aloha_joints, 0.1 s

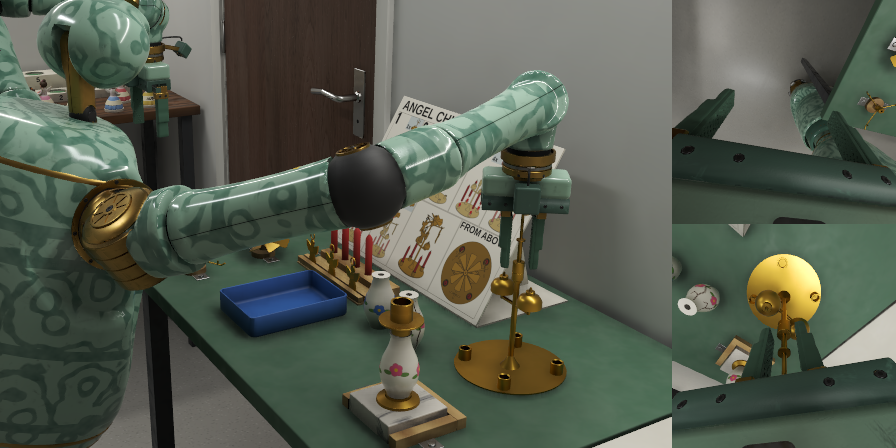R joints 141 53 -116 70 -114 122 -79, 590 -437 167, 0 0 -100, 77 -64 0, 26. L joints 27 133 4 121 164 -96 54, 390 366 202, 0 0 -100, 0 -100 0, 110. Torso joints 166. Base. Camera -239 -1266 636, 51 79 -35, 84 -54 1
[0.472, 2.330, 0.062, 2.113, 2.855, -1.679, 0.940, 1.00, 2.459, 0.929, -2.024, 1.220, -1.996, 2.123, -1.378, 0.24, 0.166, 0.000, 0.000, 0.000]

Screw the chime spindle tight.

[0.472, 2.330, 0.062, 2.113, 2.855, -1.679, 0.940, 1.00, 2.480, 0.924, -2.063, 1.221, -1.963, 2.099, -1.823, 0.24, 0.166, 0.000, 0.000, 0.000]
